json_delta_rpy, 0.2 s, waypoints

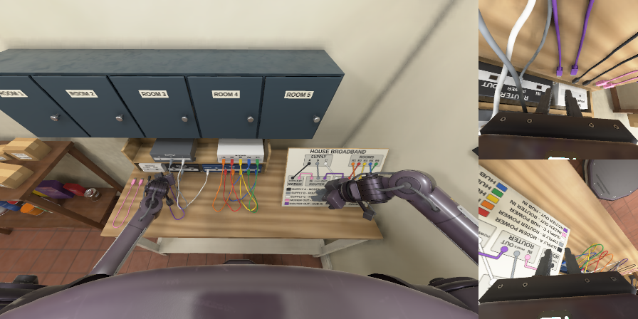R 403 -309 184, 33 32 -89, -70 72 0, 25. L 553 378 74, 67 32 -67, -43 90 0, 26. Base. Head 0 52. Camera 128 -1 769, 61 0 -79, 0 -100 0

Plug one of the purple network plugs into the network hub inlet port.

{"right": {"position": {"x": 0.6, "y": 0.2, "z": -0.2}}, "left": {"position": {"x": 11.1, "y": 4.4, "z": -27.7}, "rotation": {"roll": 0.0, "pitch": 0.1, "yaw": 1.0}}}
